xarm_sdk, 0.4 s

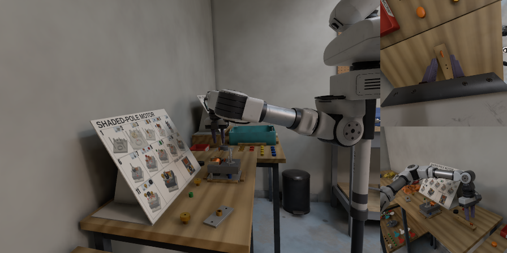R 683 -256 77, -2 -20 -98, -99 11 0, 32. Base. Camera 470 806 304, 32 -94 -13, -95 -31 -7
arm.set_servo_cartesian([683.2, -256.4, 77.4, 179.9, -11.4, -96.5])
arm.set_gripper_position(246)
base.move(0.0, 0.0, 0.0)

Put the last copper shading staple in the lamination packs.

arm.set_servo_cartesian([684.9, -260.4, 69.4, 180.0, -11.8, -96.6])
base.move(-0.1, 0.0, 0.0)
